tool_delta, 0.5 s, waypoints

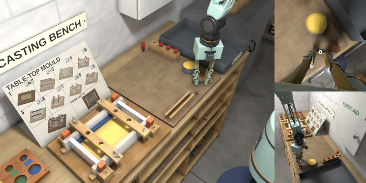R 333 950 1061, 0 100 0, 100 0 5, 37. Camera 996, 0 70 72, 100 0 0

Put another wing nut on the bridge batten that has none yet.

R474477434500500504495
